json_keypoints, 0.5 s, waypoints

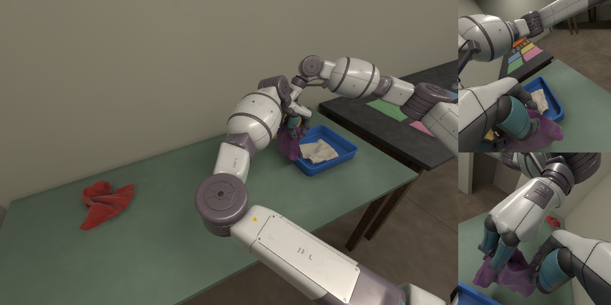R 832 -132 227, 0 0 -100, 17 98 0, 2, tips 24 48 152, 31 70 154, 6 71 153. L 737 -109 227, 0 0 -100, 16 99 0, 0, tips 24 -52 150, 31 -71 154, 6 -71 153. Base. Camera 284 514 773, 64 -41 -65, -58 -81 -5
{"right": {"points": [831.6, -132.1, 347.3, 830.3, -143.0, 227.3, 834.1, -121.4, 227.3], "thumb": [23.5, 47.9, 151.5], "index": [30.8, 69.7, 154.2], "middle": [5.8, 70.7, 153.1]}, "left": {"points": [737.1, -109.1, 347.4, 738.4, -98.8, 227.5, 735.1, -118.5, 227.4], "thumb": [23.7, -51.6, 150.1], "index": [30.7, -71.4, 153.7], "middle": [5.9, -70.7, 152.8]}, "base": [0.0, 0.0, 0.000]}

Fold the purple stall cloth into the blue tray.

{"right": {"points": [820.4, -194.7, 349.2, 818.9, -205.5, 229.3, 822.6, -185.8, 229.1], "thumb": [24.1, 65.1, 145.2], "index": [29.7, 54.9, 148.2], "middle": [6.1, 65.7, 150.9]}, "left": {"points": [726.6, -170.8, 349.8, 727.9, -161.1, 229.8, 724.8, -180.8, 229.8], "thumb": [24.3, -64.6, 145.0], "index": [29.3, -59.3, 149.1], "middle": [6.1, -67.0, 151.0]}}
